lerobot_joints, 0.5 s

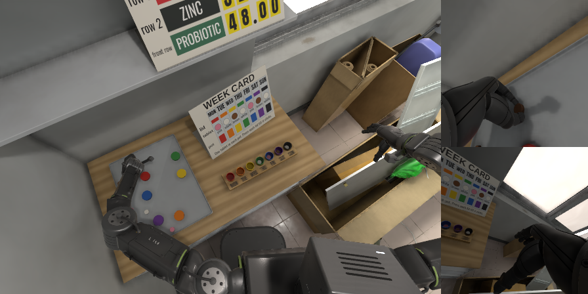R joints 157 81 -127 128 89 -81 45, 419 -314 372, 0 0 -100, 100 0 0, 81, tips 13 -10 103, 18 89 104, 3 90 105, -11 90 102, -24 88 86. L joints 81 66 -120 64 61 -30 68, 531 592 16, 0 1 -100, -76 -66 0, 8, tips 12 -24 104, 13 -53 105, 6 -37 60, -8 -34 53, -18 -33 48. Torso joints 733. Base. Camera 174 173 1009, 39 0 -92, -6 -100 -3
{"right_j1.pos": 156.6, "right_j2.pos": 81.0, "right_j3.pos": -127.1, "right_j4.pos": 127.5, "right_j5.pos": 88.7, "right_j6.pos": -81.2, "right_j7.pos": 45.2, "right_grip.pos": 100, "right_thumb_x.pos": 12.6, "right_thumb_y.pos": -10.4, "right_thumb_z.pos": 103.3, "right_index_x.pos": 17.7, "right_index_y.pos": 89.0, "right_index_z.pos": 104.3, "right_middle_x.pos": 3.3, "right_middle_y.pos": 89.6, "right_middle_z.pos": 105.3, "right_ring_x.pos": -10.5, "right_ring_y.pos": 89.9, "right_ring_z.pos": 102.2, "right_little_x.pos": -23.7, "right_little_y.pos": 87.9, "right_little_z.pos": 85.8, "left_j1.pos": 81.2, "left_j2.pos": 66.5, "left_j3.pos": -120.2, "left_j4.pos": 64.0, "left_j5.pos": 61.5, "left_j6.pos": -29.8, "left_j7.pos": 68.5, "left_grip.pos": 10, "left_thumb_x.pos": 12.5, "left_thumb_y.pos": -23.7, "left_thumb_z.pos": 104.2, "left_index_x.pos": 13.0, "left_index_y.pos": -52.6, "left_index_z.pos": 104.9, "left_middle_x.pos": 5.6, "left_middle_y.pos": -37.0, "left_middle_z.pos": 59.5, "left_ring_x.pos": -8.1, "left_ring_y.pos": -33.5, "left_ring_z.pos": 53.5, "left_little_x.pos": -17.7, "left_little_y.pos": -32.7, "left_little_z.pos": 48.4, "t1.pos": 733.3, "forward.pos": 0.0, "left.pos": 0.0, "turn_left.pos": 0.0}

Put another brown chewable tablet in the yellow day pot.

{"right_j1.pos": 156.7, "right_j2.pos": 81.1, "right_j3.pos": -127.1, "right_j4.pos": 127.6, "right_j5.pos": 88.8, "right_j6.pos": -81.3, "right_j7.pos": 45.2, "right_grip.pos": 100, "right_thumb_x.pos": 12.5, "right_thumb_y.pos": -10.3, "right_thumb_z.pos": 103.3, "right_index_x.pos": 17.8, "right_index_y.pos": 89.0, "right_index_z.pos": 104.3, "right_middle_x.pos": 3.3, "right_middle_y.pos": 89.6, "right_middle_z.pos": 105.3, "right_ring_x.pos": -10.6, "right_ring_y.pos": 89.9, "right_ring_z.pos": 102.2, "right_little_x.pos": -23.7, "right_little_y.pos": 87.8, "right_little_z.pos": 85.8, "left_j1.pos": 88.3, "left_j2.pos": 74.1, "left_j3.pos": -118.1, "left_j4.pos": 80.8, "left_j5.pos": 54.0, "left_j6.pos": -39.0, "left_j7.pos": 69.6, "left_grip.pos": 0, "left_thumb_x.pos": 13.5, "left_thumb_y.pos": -34.7, "left_thumb_z.pos": 101.2, "left_index_x.pos": 14.5, "left_index_y.pos": -41.6, "left_index_z.pos": 101.4, "left_middle_x.pos": 5.6, "left_middle_y.pos": -37.1, "left_middle_z.pos": 54.4, "left_ring_x.pos": -8.0, "left_ring_y.pos": -33.4, "left_ring_z.pos": 49.7, "left_little_x.pos": -17.3, "left_little_y.pos": -32.8, "left_little_z.pos": 44.8, "t1.pos": 733.2, "forward.pos": 0.1, "left.pos": 0.1, "turn_left.pos": 0.0}
